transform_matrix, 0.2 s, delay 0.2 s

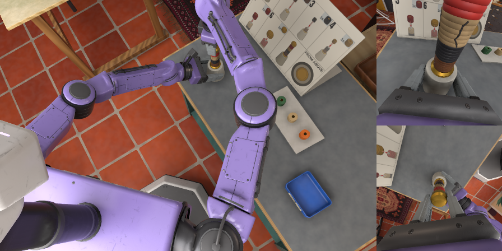R 651 -101 203, 1 0 -100, -99 11 -1, 39. L 653 -103 45, 49 -73 -47, -83 -56 0, 67. Base. Camera 131 -242 1070, 25 17 -95, 25 -96 -11
right matrix: -0.108 -0.994 0.006 0.651 -0.994 0.108 -0.002 -0.101 0.001 -0.006 -1.000 0.203; gripper: 0.039
left matrix: 0.262 -0.830 0.493 0.653 -0.387 -0.558 -0.734 -0.103 0.884 0.002 -0.468 0.045; gripper: 0.067
base: 0.000 0.000 0.000

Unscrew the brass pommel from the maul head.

right matrix: 0.805 -0.593 -0.004 0.651 -0.593 -0.805 -0.002 -0.102 -0.001 0.004 -1.000 0.203; gripper: 0.029
left matrix: 0.264 -0.828 0.494 0.653 -0.387 -0.560 -0.732 -0.103 0.883 0.002 -0.469 0.045; gripper: 0.057
